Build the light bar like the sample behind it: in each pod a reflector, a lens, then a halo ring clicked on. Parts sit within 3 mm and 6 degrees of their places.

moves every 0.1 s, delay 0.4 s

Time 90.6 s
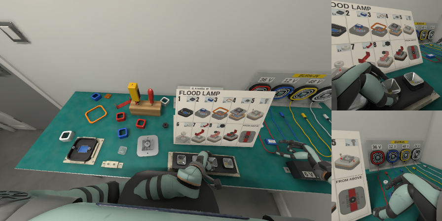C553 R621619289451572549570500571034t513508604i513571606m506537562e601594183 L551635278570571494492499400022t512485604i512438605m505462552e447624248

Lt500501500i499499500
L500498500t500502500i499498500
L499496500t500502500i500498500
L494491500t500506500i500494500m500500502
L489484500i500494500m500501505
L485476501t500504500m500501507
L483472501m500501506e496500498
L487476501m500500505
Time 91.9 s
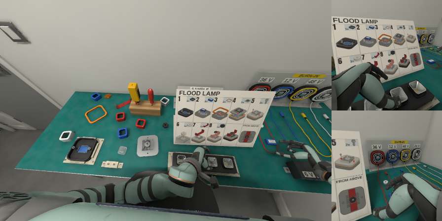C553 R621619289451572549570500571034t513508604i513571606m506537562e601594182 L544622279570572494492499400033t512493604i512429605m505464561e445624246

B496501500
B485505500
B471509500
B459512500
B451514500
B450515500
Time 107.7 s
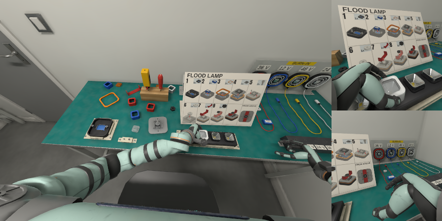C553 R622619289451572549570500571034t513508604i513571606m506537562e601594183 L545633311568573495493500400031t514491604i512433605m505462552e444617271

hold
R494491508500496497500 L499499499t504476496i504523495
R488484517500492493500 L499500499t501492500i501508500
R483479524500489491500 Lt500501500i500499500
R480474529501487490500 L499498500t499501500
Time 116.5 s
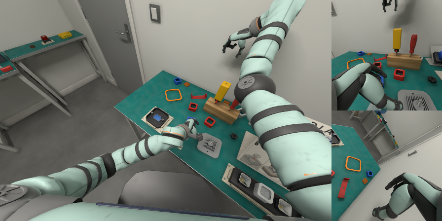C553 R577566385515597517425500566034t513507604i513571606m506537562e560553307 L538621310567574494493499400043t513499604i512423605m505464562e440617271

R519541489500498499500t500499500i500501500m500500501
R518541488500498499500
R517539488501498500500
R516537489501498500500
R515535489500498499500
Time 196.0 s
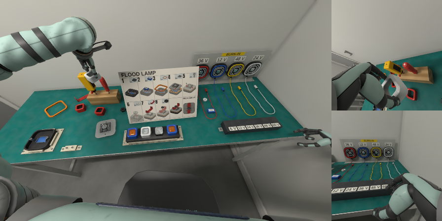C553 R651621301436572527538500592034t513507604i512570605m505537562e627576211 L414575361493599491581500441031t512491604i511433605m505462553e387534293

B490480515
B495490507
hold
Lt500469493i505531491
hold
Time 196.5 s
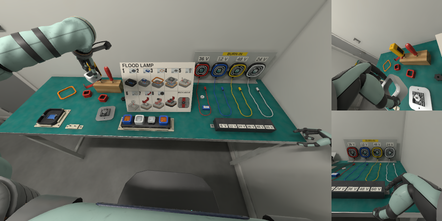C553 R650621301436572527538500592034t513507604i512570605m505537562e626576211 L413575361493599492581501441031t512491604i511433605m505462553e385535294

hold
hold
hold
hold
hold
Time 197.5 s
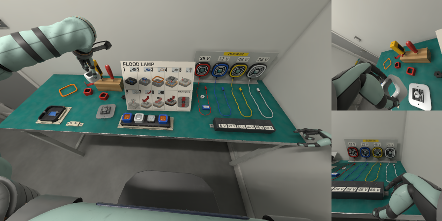C553 R651621300436572527538500592034t513507604i512570605m505537562e627576211 L413575361493599491581500441030t509491604i511433605m505462553e387534293

L540544495499526500500e504545506
L550553489499531501500e507558504
L557556481500534501500e512569499
L560555472500535501500e518578492
L558548465500533501500e524581483
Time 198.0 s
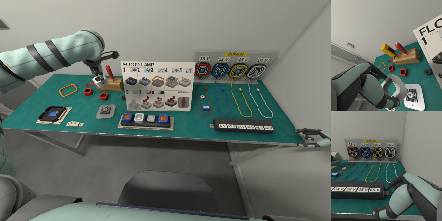C553 R651621301436572527538500592034t513507604i512570605m505537562e627576211 L421584361491599492569500427031t510491604i511433605m505462553e387542295

L549538462500527501500e528577475
L533525467500518501500e528563471
L519515475500510501500e524547472
L508508484500505500500e516529480
L502503492e508514490
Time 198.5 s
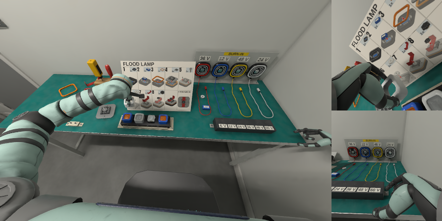C553 R651621300436572527538500592034t513507604i512570605m505537562e627576210 L452614349485599498513500401031t510491604i511433605m505462553e396580292

hold
hold
hold
hold
L511499498
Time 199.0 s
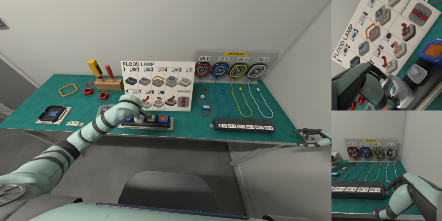C553 R651621301436572527538500592034t513507604i512570605m505537562e627576211 L463622338484599501494500400031t510491604i511433605m505462553e406603280

L523499498500499499500t504469493i505530492
L530499498500499498500
L531500498500499498500
L521504498501499498500
L510508498
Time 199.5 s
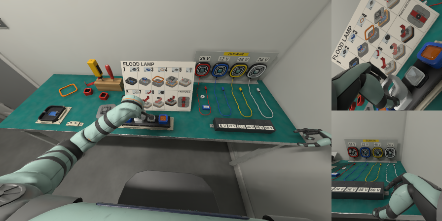C553 R651621301436572527538500592034t513507604i512570605m505537562e627576211 L466622338484599501494500400031t510491604i511433605m505462553e408603281

L503512498500500499500
L500514499
L499511499
L499509499
L499507499
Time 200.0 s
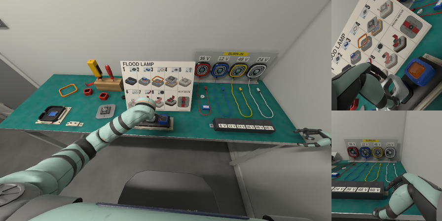C553 R650621301436572527538500592034t513507604i512570605m505537562e627576210 L478625337487599501496500400031t511491604i512433605m505462553e418607283

L498505499
Lt505469493
L499500499
hold
hold
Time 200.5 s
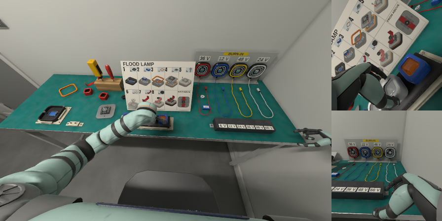C553 R651621301436572527538500592034t513507604i512570605m505537562e627576211 L478631337487599501496500400031t511491604i512433605m505462553e417607282

L500502499e498498502
L499505499
L499507499
L499509499
L499510499
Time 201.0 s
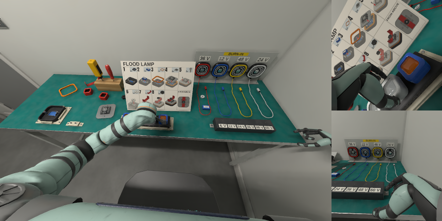C553 R651621301436572527538500592034t513507604i512570605m505537562e627576211 L478632337487599501496500400031t512491604i512433605m505462553e417607282

L498511499
L498511500
hold
L499505499
L499501499
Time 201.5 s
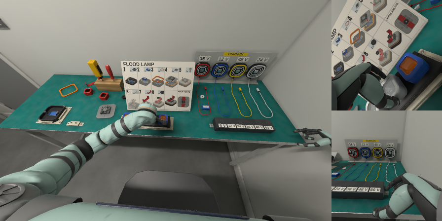C553 R651621301436572527538500592034t513507604i512570605m505537562e627576212 L478633338487599502496501400030t511491604i512433605m505462553e416607283

L499498499
L499495499
Lt503469493
hold
hold
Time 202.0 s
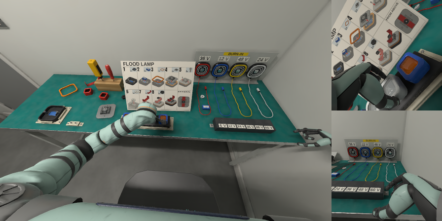C553 R651621301436572527538500592034t513507604i512570605m505537562e627576211 L478632337487599501496500400030t511491604i512433605m505462553e416607282

L500498499t501484498i502516497
Lt501500500i500501500
Lt500501500i500499500
Lt500502500i500499500
L500497499t500502500i500499500
Lt500502500i500498500
L499498499t501506500i500492500m500501504
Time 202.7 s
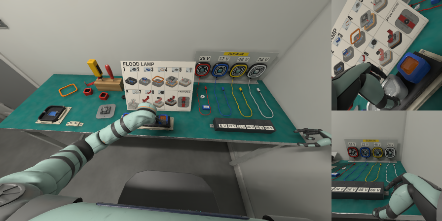C553 R651621300436572527538500592034t513507604i512570605m505537562e627576210 L478632337487599501496500400033t512493604i512432605m505462553e417607282

L497496499i500491500m500501506
L490489499t501504500i500494500m500501507
L482481499t501501500i501499500m500500505
L473479500500499497500m500500504e478492497
L466481500501498493500t500499500
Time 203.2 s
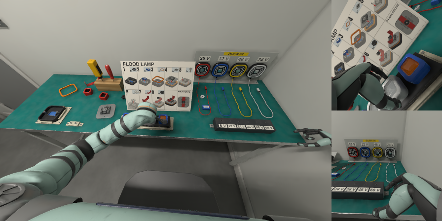C553 R651621301436572527538500592034t513507604i512570605m505537562e627576211 L478631337487599501496500400040t512497604i512426605m505463555e417607282

L460487499501497488500
L456493499501496485500
L455496498501496484500
L455497498502495483500
L455497499502495483500
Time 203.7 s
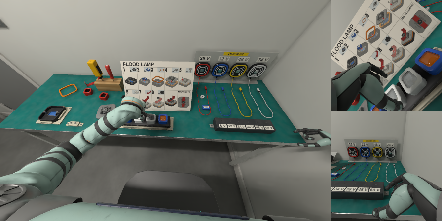C553 R651621301436572527538500592034t513507604i512570605m505537562e627576210 L465623337495600501497501400043t513499604i513423605m505464562e407604280

L455498499501496483500
L455498498501496483500
L456497498502496483500
L456497498502496484500e488490467
L456498498501495484500e491492471
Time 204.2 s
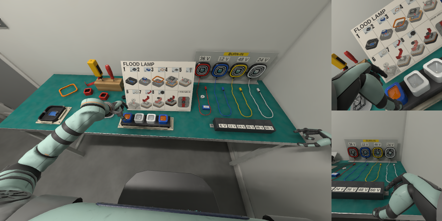C553 R651621301436572527538500592034t513507604i512570605m505537562e627576211 L444621337523597504506503400043t512499604i513423605m505464562e385597260

L456498498501495483500e493493476
L458498499502496484500
L466498499502496488500
L477499498501497491500
L489499499
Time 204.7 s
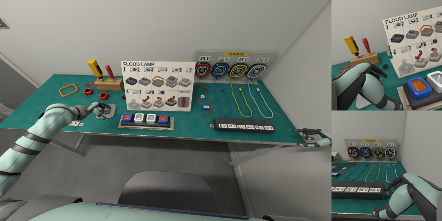C553 R651621301436572527538500592034t513507604i512570605m505537562e627576211 L418620337555583509515501401043t512499604i513423605m505464562e375590241

hold
L500499499500500500500
hold
hold
hold
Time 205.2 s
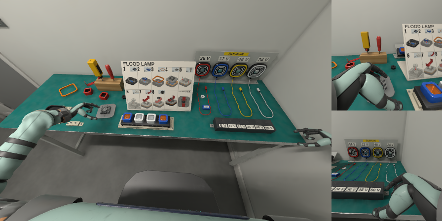C553 R651620301436572527538500592034t513507604i512570605m505537562e628576211 L406619337568572514520500402043t512499604i513423605m505464562e374589235

hold
hold
hold
hold
hold
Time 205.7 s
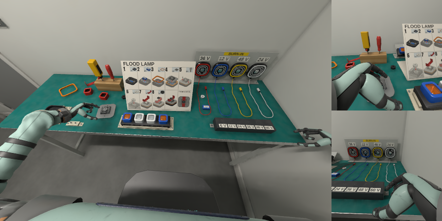C553 R651621301436572527538500592034t513507604i512570605m505537562e628576211 L406619337568572514520500402043t512499604i513423605m505464562e374589235

hold
hold
hold
hold
hold
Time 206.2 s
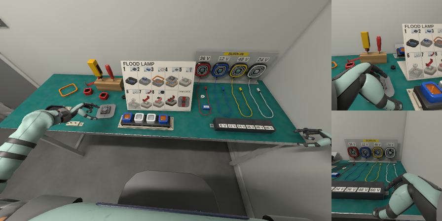C553 R651621301436572527538500592034t513507604i512570605m505537562e628576211 L406619337568572514520500402043t512499604i513423605m505464562e374589235

done
